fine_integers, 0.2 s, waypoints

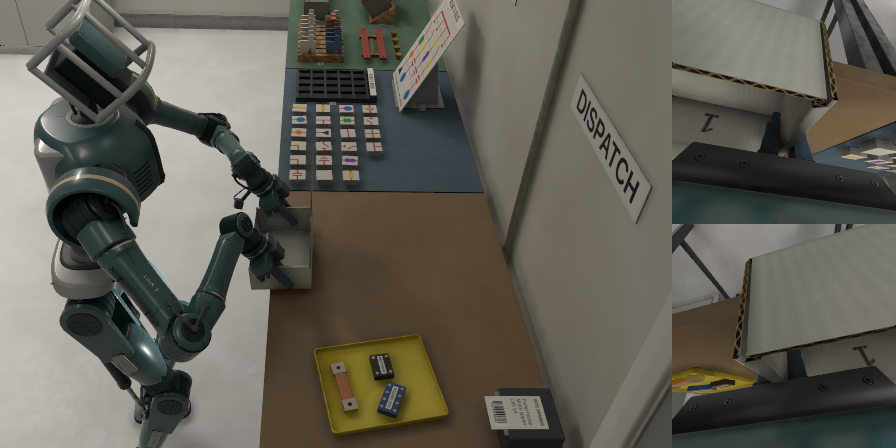R 449 -157 931, 56 -7 -82, 11 99 0, 9. L 477 65 943, 57 -7 -82, 11 99 -1, 12. Base. Camera 387 -1314 2125, 11 75 -66, 99 -12 3
44915,-15707,93139,1424,25356,-494,903,47709,6463,94333,1380,25286,-562,1170,0,0,0

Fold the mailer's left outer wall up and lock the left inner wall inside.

44907,-15492,93244,1477,25338,-390,0,47609,6263,94534,1537,25284,-510,629,5,11,3
